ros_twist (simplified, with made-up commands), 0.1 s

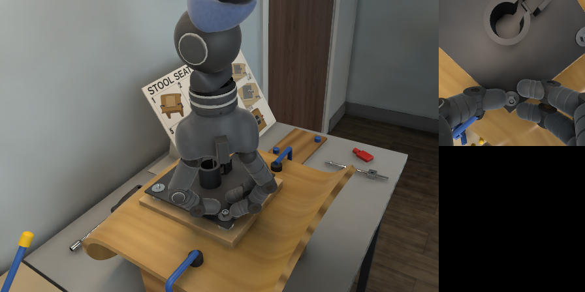R 493 -524 233, -2 -1 -100, -99 12 2, 11, tips 0 -17 159, 15 15 160, -15 16 160. Base. Camera 601 -107 625, -21 -81 -54, -95 29 -7

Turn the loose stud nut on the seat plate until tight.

twist: {linear: {x: 0.016, y: 0.009, z: 0.000}, angular: {x: 0.09, y: 0.04, z: 1.84}}
gripper: {position: 0.011}
thumb: {thumb_x: 0.000, thumb_y: 0.000, thumb_z: 0.000}
index: {index_x: 0.000, index_y: 0.000, index_z: 0.000}
middle: {middle_x: 0.000, middle_y: 0.000, middle_z: 0.000}
cmd_vel: {linear: {x: 0.000, y: 0.000}, angular: {z: 0.00}}
